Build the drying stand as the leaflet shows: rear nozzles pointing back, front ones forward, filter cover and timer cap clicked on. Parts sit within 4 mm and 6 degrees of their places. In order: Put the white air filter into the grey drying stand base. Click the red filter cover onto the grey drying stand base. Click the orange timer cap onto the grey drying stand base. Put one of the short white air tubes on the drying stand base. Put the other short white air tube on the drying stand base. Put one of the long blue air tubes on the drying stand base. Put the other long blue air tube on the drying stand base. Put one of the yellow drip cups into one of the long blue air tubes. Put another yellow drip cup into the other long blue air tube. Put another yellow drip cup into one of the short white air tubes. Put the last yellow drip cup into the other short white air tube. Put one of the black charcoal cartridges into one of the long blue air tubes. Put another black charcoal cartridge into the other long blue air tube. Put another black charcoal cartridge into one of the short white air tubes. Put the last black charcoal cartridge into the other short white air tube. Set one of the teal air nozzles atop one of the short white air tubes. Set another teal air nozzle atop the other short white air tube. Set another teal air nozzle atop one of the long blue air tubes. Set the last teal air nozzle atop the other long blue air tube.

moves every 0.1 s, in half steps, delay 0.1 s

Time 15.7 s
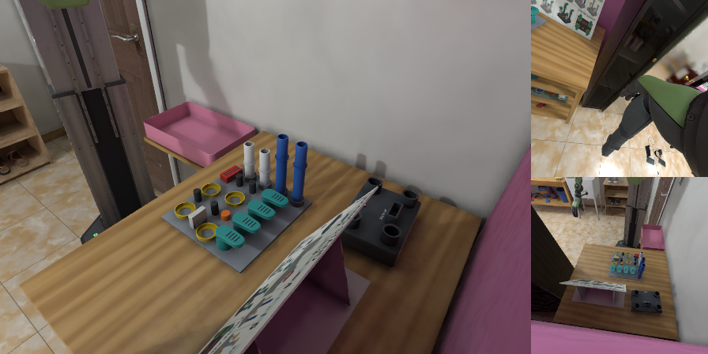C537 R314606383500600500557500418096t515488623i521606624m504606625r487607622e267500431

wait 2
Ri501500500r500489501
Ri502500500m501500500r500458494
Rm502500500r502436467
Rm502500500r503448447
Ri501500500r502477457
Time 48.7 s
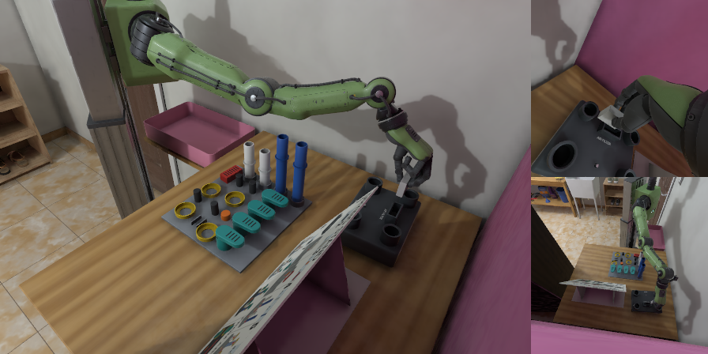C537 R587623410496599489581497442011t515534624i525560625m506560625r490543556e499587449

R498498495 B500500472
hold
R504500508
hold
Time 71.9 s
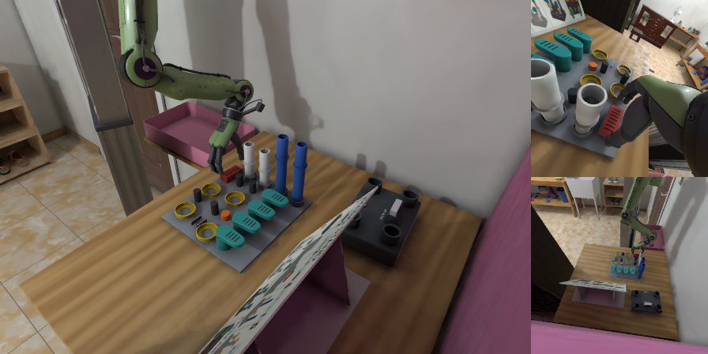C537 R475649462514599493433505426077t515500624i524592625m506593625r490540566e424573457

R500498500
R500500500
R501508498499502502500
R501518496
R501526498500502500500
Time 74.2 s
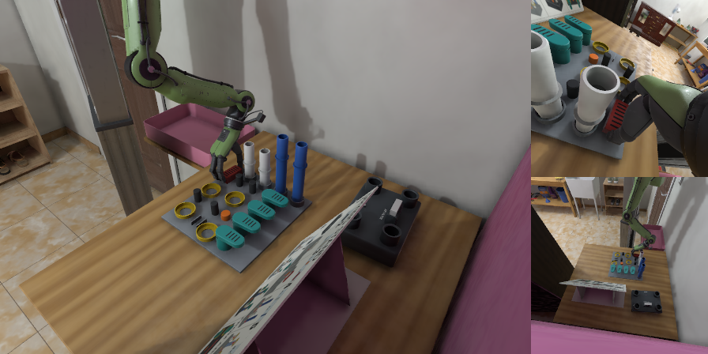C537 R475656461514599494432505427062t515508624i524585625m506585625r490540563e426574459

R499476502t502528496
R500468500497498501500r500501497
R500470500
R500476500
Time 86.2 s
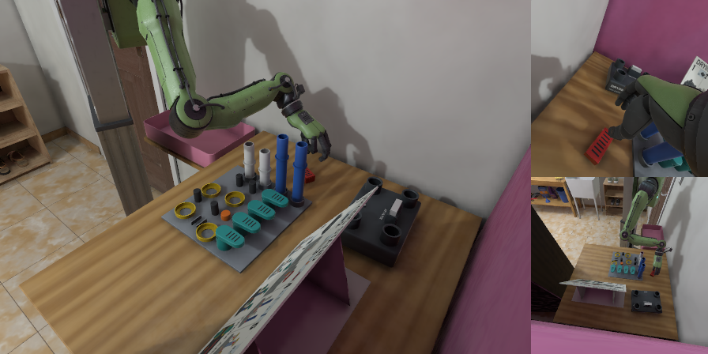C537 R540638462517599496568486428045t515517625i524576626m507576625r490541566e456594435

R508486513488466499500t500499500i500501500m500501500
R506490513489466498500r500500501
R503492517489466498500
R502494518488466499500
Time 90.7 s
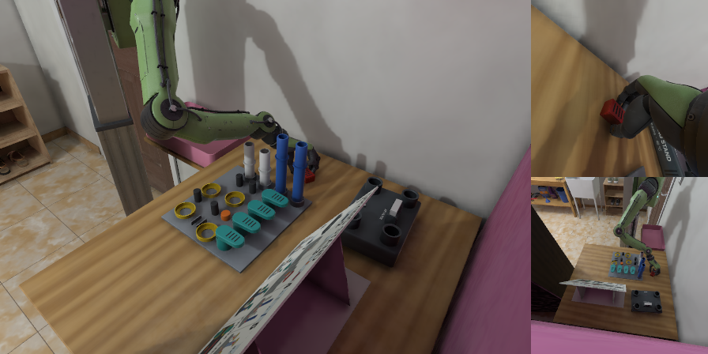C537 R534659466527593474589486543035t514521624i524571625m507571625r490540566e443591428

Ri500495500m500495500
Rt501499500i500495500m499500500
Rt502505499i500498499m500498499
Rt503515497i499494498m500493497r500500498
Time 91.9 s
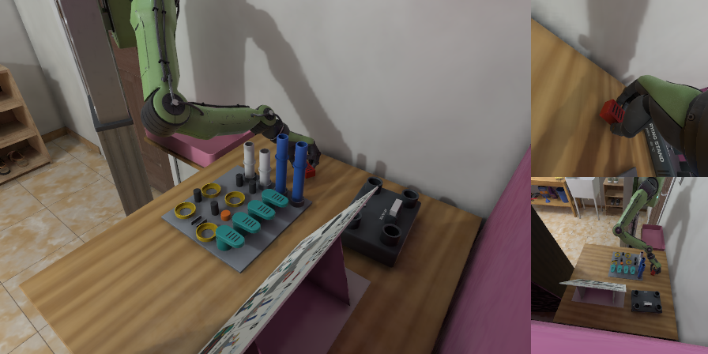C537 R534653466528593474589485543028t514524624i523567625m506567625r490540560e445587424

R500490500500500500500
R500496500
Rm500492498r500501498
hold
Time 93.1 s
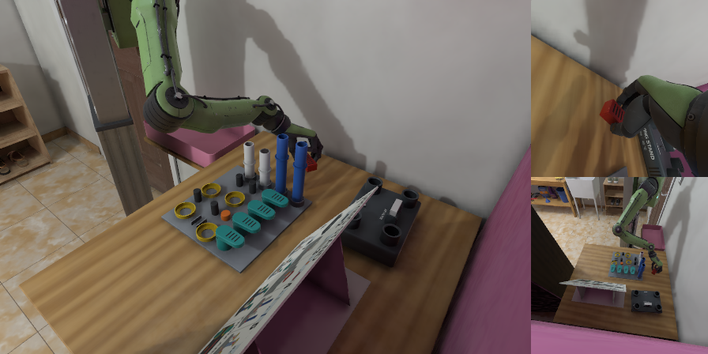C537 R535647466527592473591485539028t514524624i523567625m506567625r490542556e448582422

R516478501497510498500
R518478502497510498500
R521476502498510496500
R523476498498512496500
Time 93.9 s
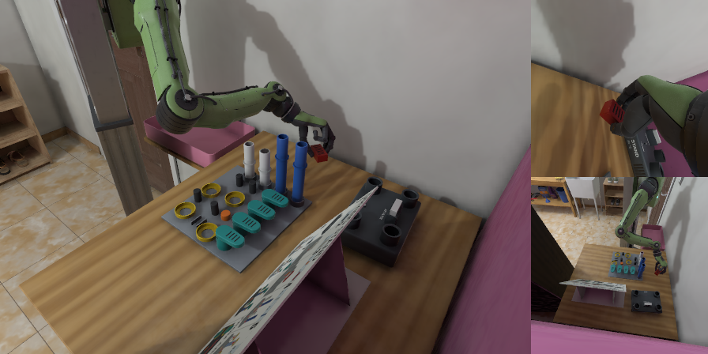C537 R544638465526590466595482525028t514524624i523567625m506567625r490542556e453585426

R529472488498514496500
R525474488498512496500
R520478487498510496500
R517484489499508497500
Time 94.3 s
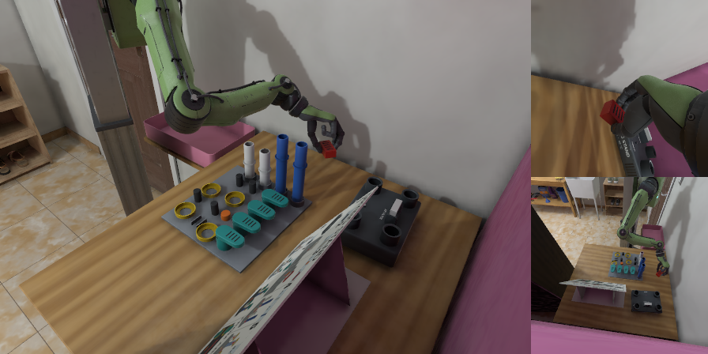C537 R549633462525589462597480516028t513524624i523566625m506567625r490543556e457586428

R512488493499506497500
Rt503518496i500492498m500491497
hold
hold
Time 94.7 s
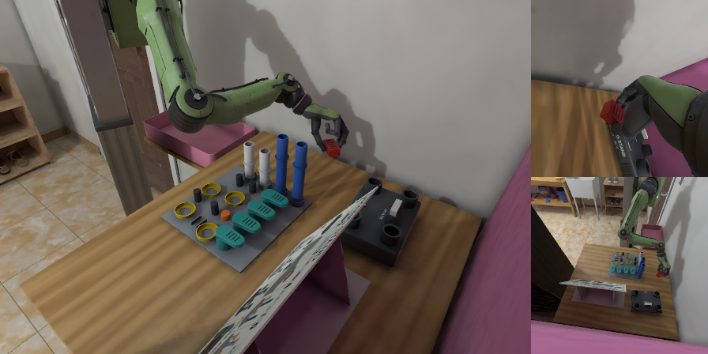C537 R551631461525589461597479513028t513524624i524566625m506567625r490543556e459586428

B500500496
B500500486
B500500477
R498500499 B500500478
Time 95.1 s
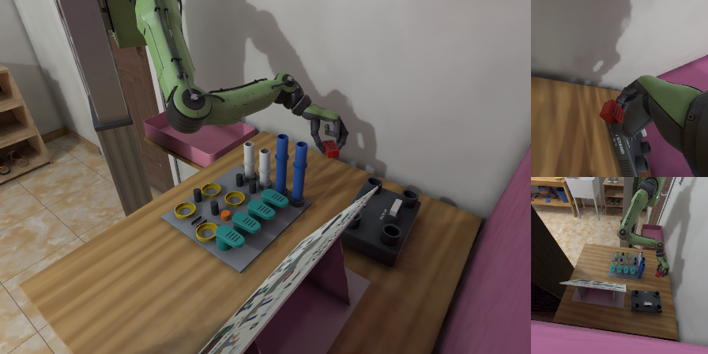C537 R550631458524589460597479511028t513524624i524566625m507567625r490543556e458586428

hold
hold
hold
hold
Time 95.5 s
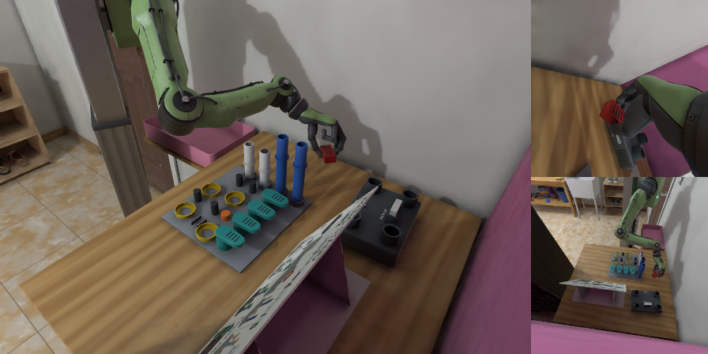C537 R547631453523589460597479508028t513524624i524566625m507567625r490543556e454586425

hold
hold
R500502500
R500512500e500514500
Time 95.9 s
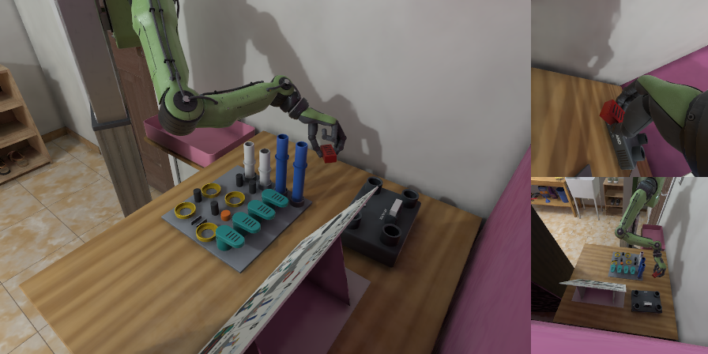C537 R548631453523589460597479508028t513524624i524566625m507567625r490543556e454586425

R500530500e500530500
R499546502e500546500
R499556502e498552503
R499560502e497554505
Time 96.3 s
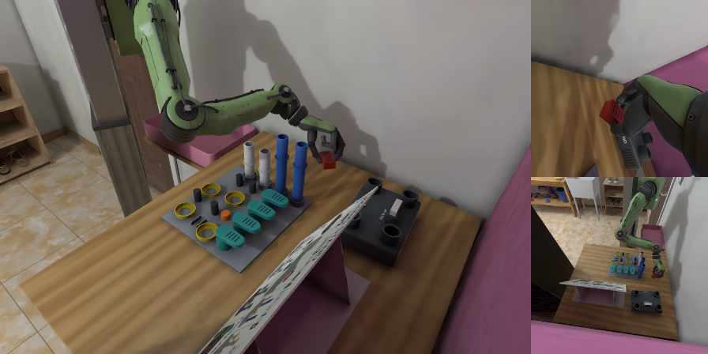C537 R548638453523589460597479508028t513524624i524566625m507567625r490543556e454591425

R499556502e498552503
R499550502e499548502
R500538500e501542498
R500524500e502530497
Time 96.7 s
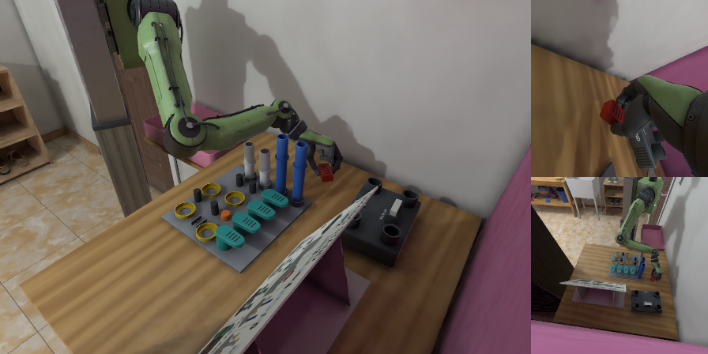C537 R548649453522589460597479508028t513524624i524566625m507567625r490543556e454602426

Rt503518496i498492498e501512498
R499500502500500500500
hold
R500500500
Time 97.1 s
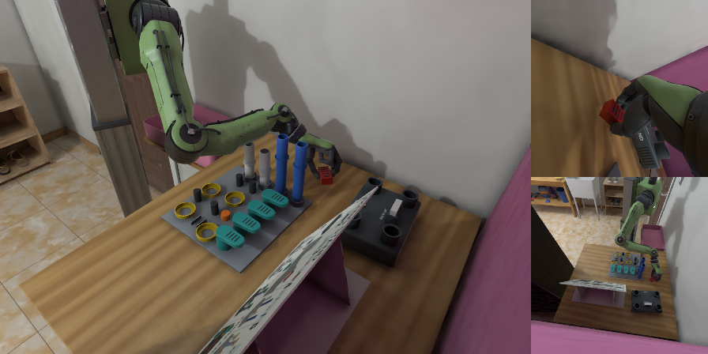C537 R548651453523588459597478508028t514524624i524566625m507567625r490543556e454606425

hold
R505494496500502500500
R510482492498508499500
R517464482497514498500
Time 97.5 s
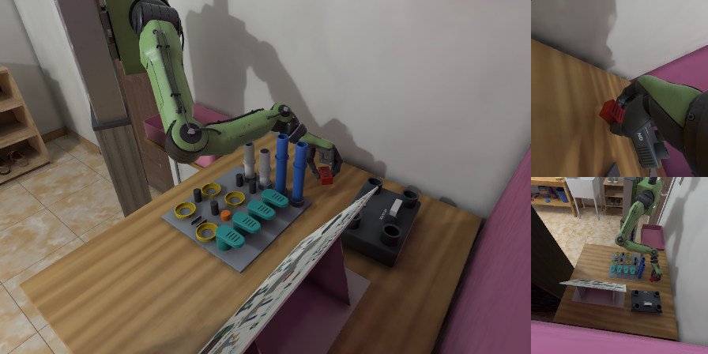C537 R548650453523588459597478507028t514524624i524566625m507567625r490543556e454606425

R525450473495520497500
R531438467493524496500
R531434463493528496500
R532434458495528497500
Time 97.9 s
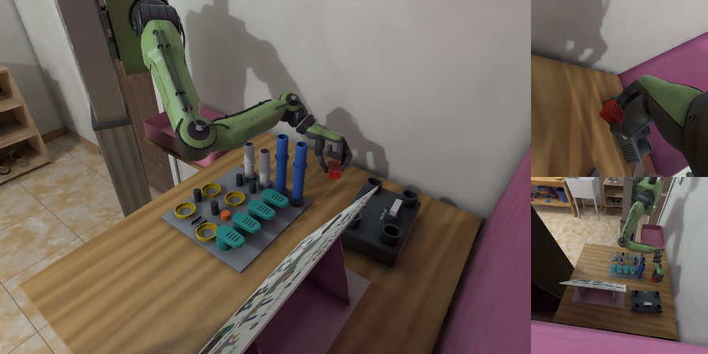C537 R553639447518586453597476493028t514524624i524566625m507567625r490543556e460605426

R531436456497528498500
R534440455499528497500
R536446451501526498500
R539454449502526501500
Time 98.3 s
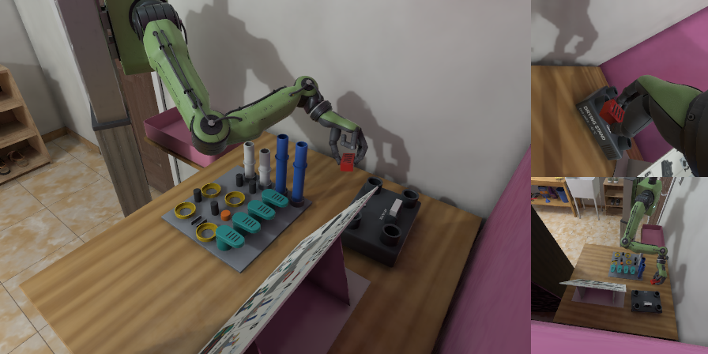C537 R560627438510585448593474474028t514524624i524566625m507567625r490543556e468603430

R543460447503524502500m499492497
R547470444506520501500t502519495m499491497
R549480441508518502500t502522494i499490497m499490496
R552492440510514506500t502524493i499489497m499489496
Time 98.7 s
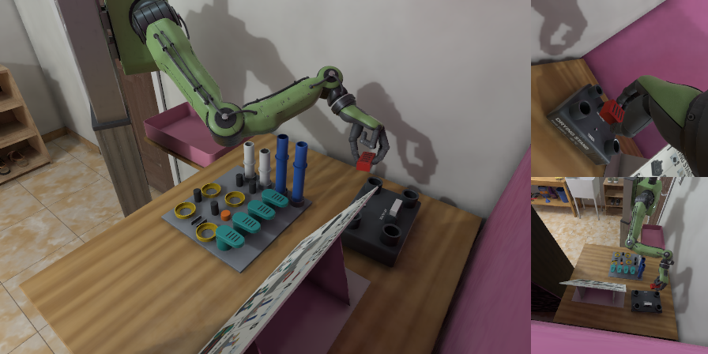C537 R569620427500587451588477458028t514524624i524567625m506567625r490543556e478601436

R552502440510510506500t502526492i499488496m500488495
R549512441511508504500
R542518441511506502500
R533524445509504501500
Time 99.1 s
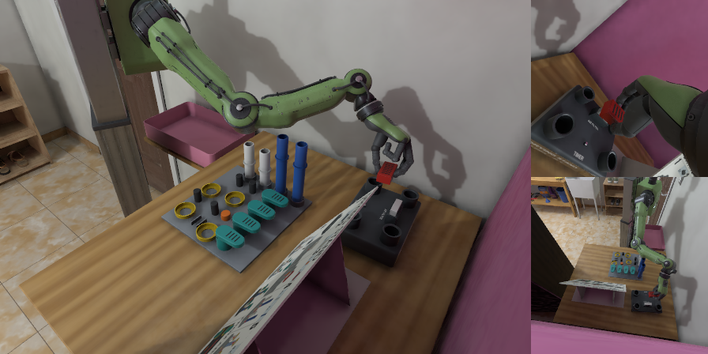C537 R579621415492591459585485450027t514524624i524566625m507567625r490543556e488596443

R523530449507502500500
R514532460505502499500
R508530470504500498500
R503526483t503522493i498491497m499490496
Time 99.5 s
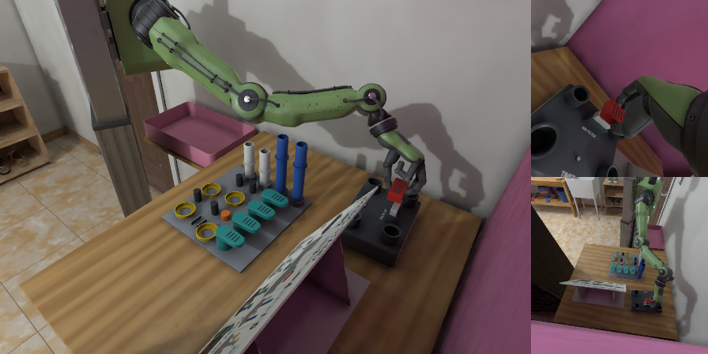C537 R584627406491593464584488447027t514524624i524566625m507567625r490543556e494591446

R502520492t502518495i499493498m499492497
R499514497
R500506500
hold
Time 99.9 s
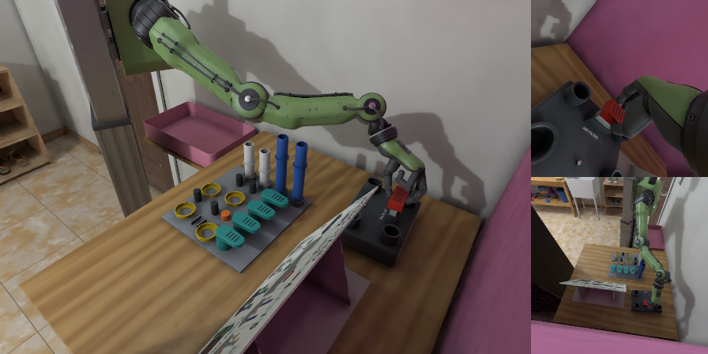C537 R584631404492593465584487448028t514524624i524567625m506567625r490543556e494591447

hold
hold
R499506502
R499512502502500501500
R499514502
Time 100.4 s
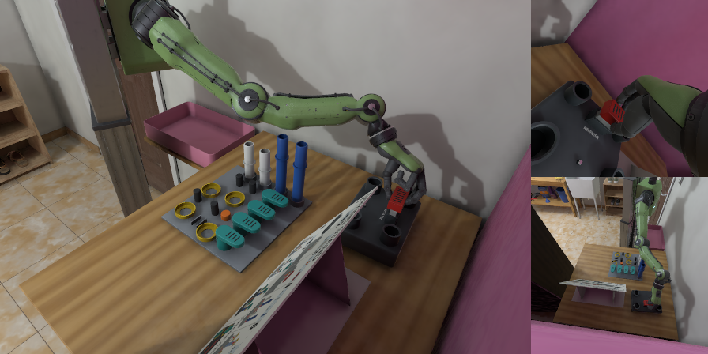C537 R584632404492593465584487448028t514524624i524567625m506567625r490543556e494591447

R501510503501500498500
R499512502
R500510500
R498506499
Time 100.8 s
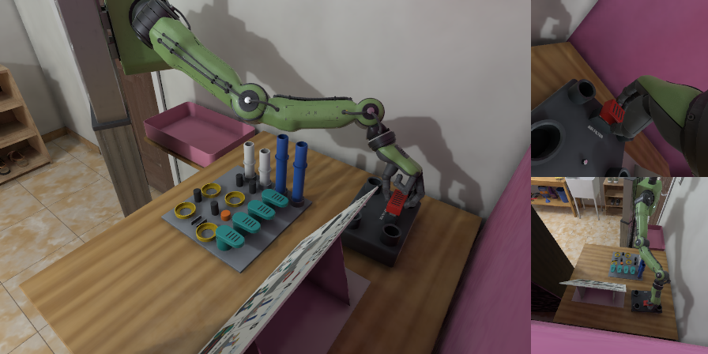C537 R584634404492593465584487448028t514524624i524567625m506567625r490543556e494592447

R500502500
hold
hold
R500506500t502522494i498490497m499489496
R500514500500498500500t504535487i497483495m499483493r500500501
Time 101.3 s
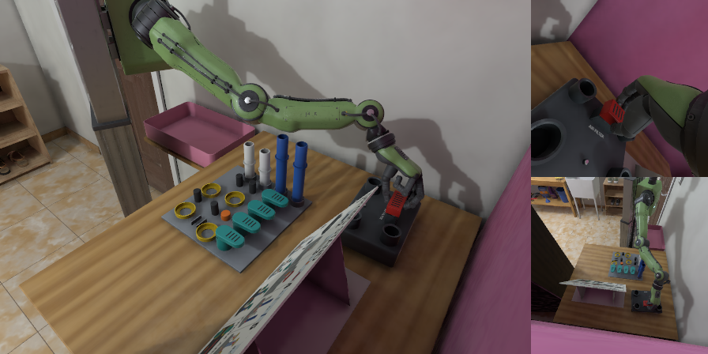C537 R584635404492593465584487448028t514524624i524567625m506567625r490543556e494592447

R500520500t505540482i497480493m499480491
R500518500t505542482i497479493m499479491
R499518502i498478493
R499518502502500501500t506543480i497477492m499477490r500500499
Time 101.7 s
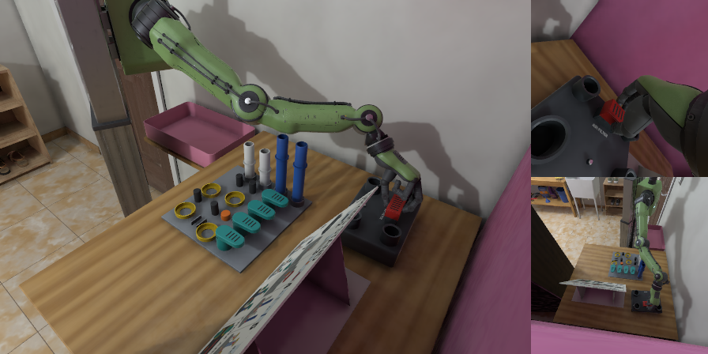C537 R584638404493594465585487448027t514525624i523566625m506567625r490543557e494593448

R500524500502498501500t508548475i497474490m500475488
R500530500t509551471i496471488m500472486
Rt510553468i497470486m499471485
R500530500
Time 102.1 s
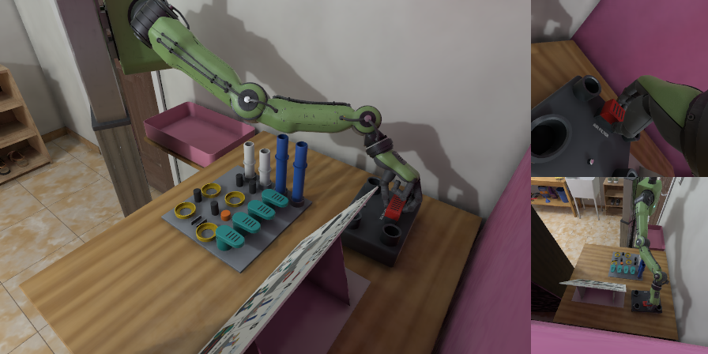C537 R584638404494594466585487449026t513526624i523567626m508567625r490543556e494592448

hold
hold
R499522497
R499516497501500503500
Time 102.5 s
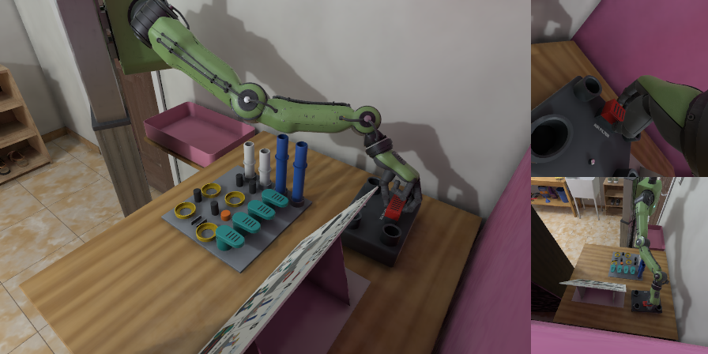C537 R584638405494594466585487449026t512526623i523567625m505567625r490543556e494593448

R499510497
R499504497
R499500497500500500500
R498498499500502500500
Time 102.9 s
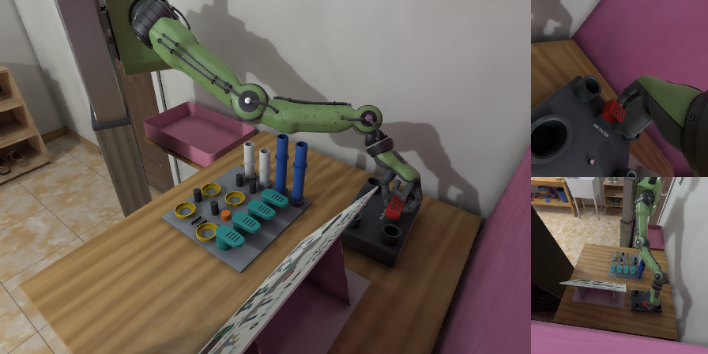C537 R584638405493594466585488449026t512526624i523567625m505567625r490543556e494593448

R498496499
Rt509551471i497471488m500473486
R500498500t508546477i498475490m500476489
Rt506541482i498478492m500479491
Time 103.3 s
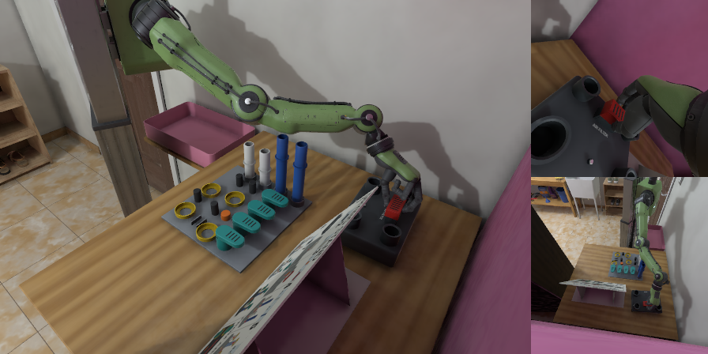C537 R584638404493594466584488448026t513526624i524566625m505567625r490543556e494593448

R500498500t506540482i496479492
R502492501t505539483i496480493m499480491
R500484500t505538484
R500476500t504531489i498483495m500484494
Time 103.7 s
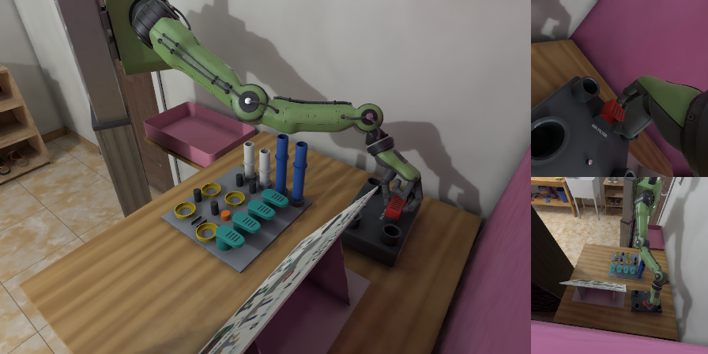C537 R584637404493594466584488448027t513525624i523567625m506567625r490543556e494592447

R499476502499500502500t503524493i499488497m500488496
R499480502t503522494m499489496
R499484502500502500500t503522494i499489497
R500490500t503522494i499490497m499490496
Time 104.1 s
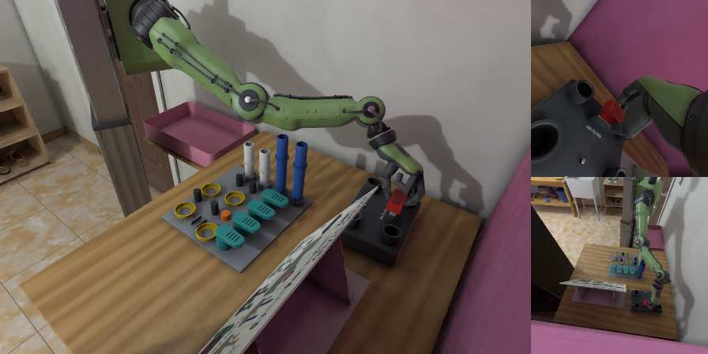C537 R584633404492593465584488448028t513524624i524566626m507567625r490543556e494591447

Rt503522494
Rt503521494i499491497m500491497
hold
Rt503525492i499489497m499489496
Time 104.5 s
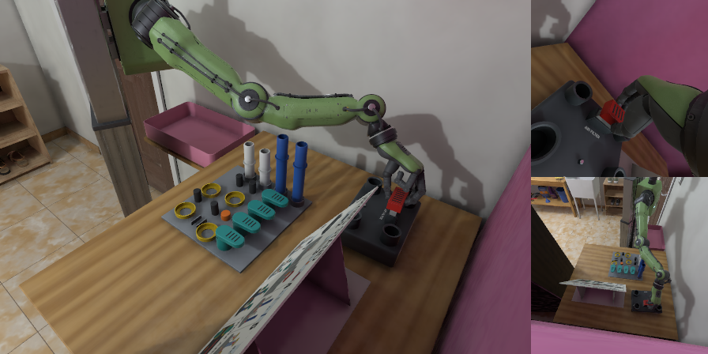C537 R584632404492593465584488447028t513524624i524566625m507567625r490543556e494591447

R500508500t505537485i498482494m499482492r500500501
R502514501503500499500t506542481i497479493m498480491
R501520503t506543481m498479491
R501520503503500499500
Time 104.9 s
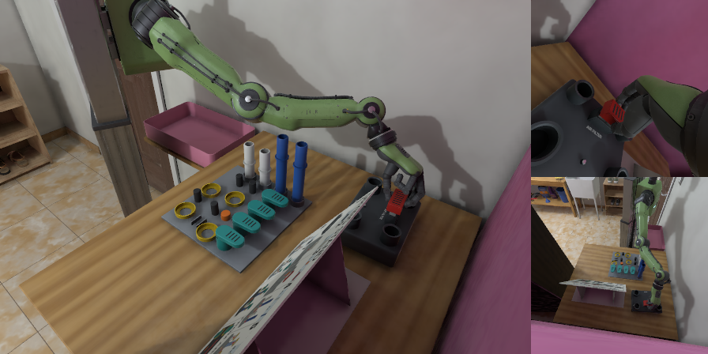C537 R584634404492594466584488447027t513525624i524566625m506567625r490543556e494591447

R498522499i497478492r500500499
R498520499
R500518500501498498500
R500518500
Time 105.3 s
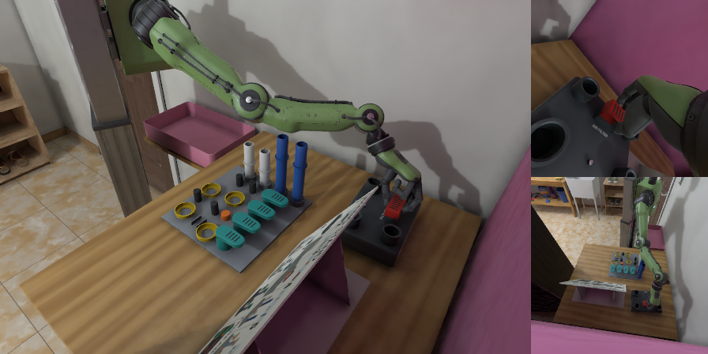C537 R584638404492594467584488447027t513525624i523566625m505566625r490543556e495592448

R500520500t507545478i498477491m501478490
R498526499502498501500t509549474i498474490m501475488
R498532499t510553469i497471488m500472486
R500538500t510554468i495470487m496471485
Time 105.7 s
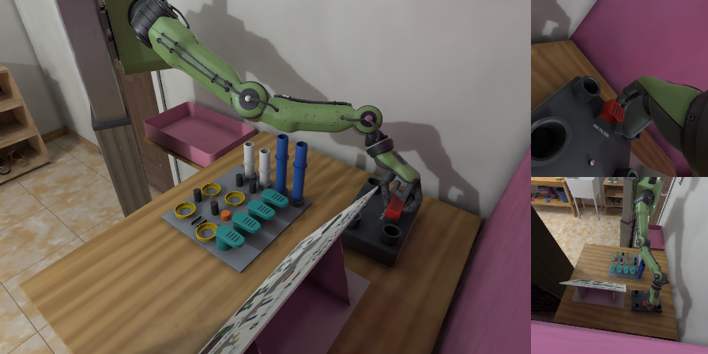C537 R584638404494594467584487447026t514525624i526566625m510567625r490543556e495592448

hold
hold
hold
hold
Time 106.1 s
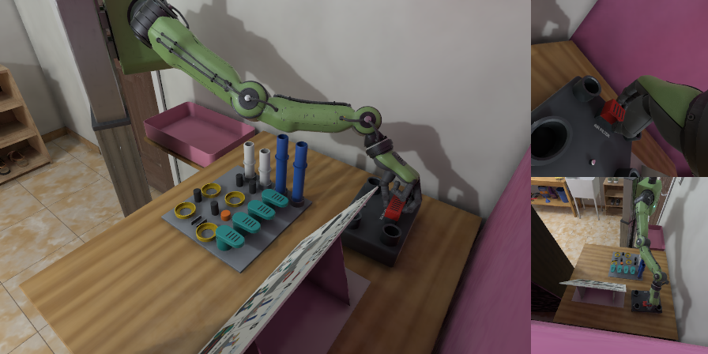C537 R584639404494594467584487447026t512526624i524566625m507567625r490543556e495592449

R500528500
R500522500
R502514501501500503500
R502508501
R502502501
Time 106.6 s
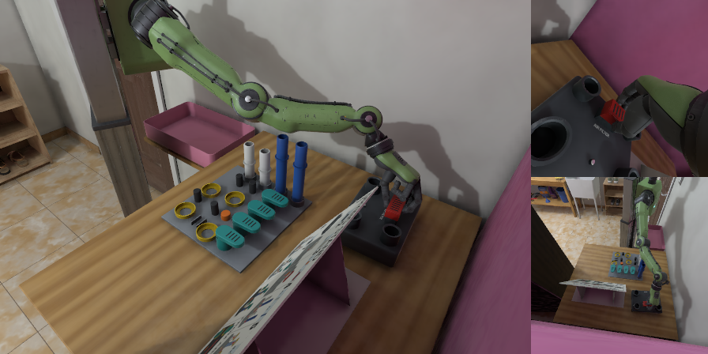C537 R584638404493594467584488447026t513526624i524566625m507567625r490543556e495592448

R502498501499500502500
hold
hold
Rt507544479i496477491m498477489
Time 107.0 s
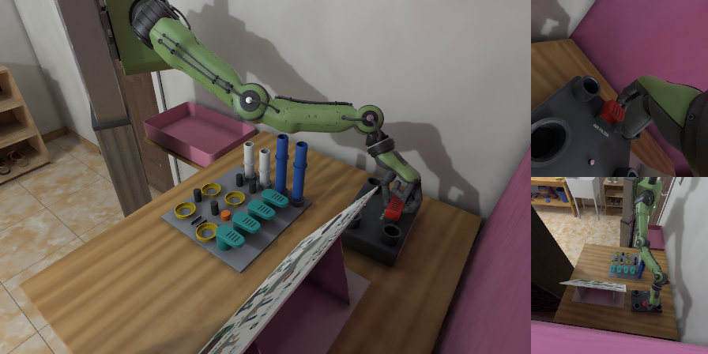C537 R584638404492594467584488447026t513525624i524566625m508567625r490543556e495592448

Rt502516496i499492498m499492497
Rt500499500i500501500m499500500
R501498503t500498500i501502500m499502500
R499498502500500500500t500497500i500503500m500503500
Rt500497500i500504500m500504500
Rt501492500i500509500m500509500r500498504
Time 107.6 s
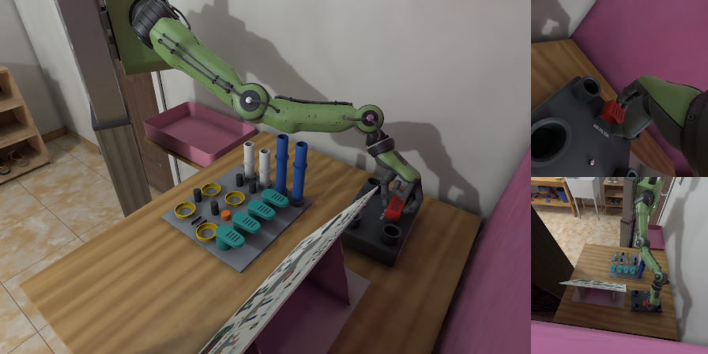C537 R584638404492594467584488447032t513522624i524569626m507570626r490543556e495592448

R500500500t502495500i500506500m499506500r500499505
Rr500499505
R500500500t501501500m499499500r500499506
R500496500r500499505
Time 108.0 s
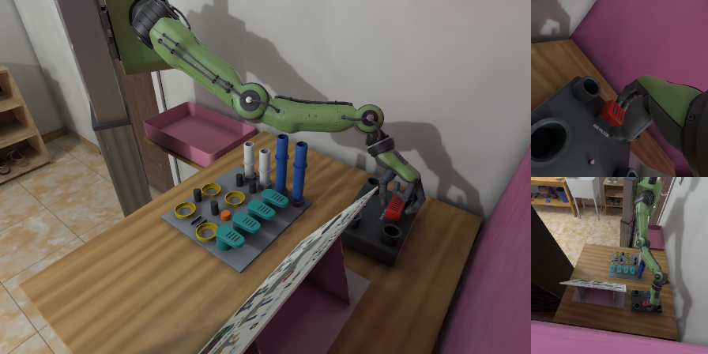C537 R584638404492594467584488447045t514516624i524576626m507577626r490542560e495592448

R500482500r500499504
R500468500500502500500
R499460502499502502500
R499458502i500499499m500499499r500500501
